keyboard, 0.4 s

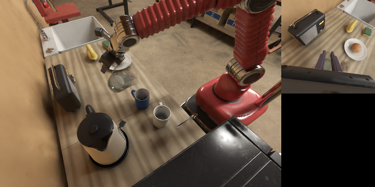R -195 437 499, -51 81 28, 48 0 88, 22. Camera 618, -3 79 61, 100 4 0

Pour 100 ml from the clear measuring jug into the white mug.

> d2 f2 s1 j1 x21
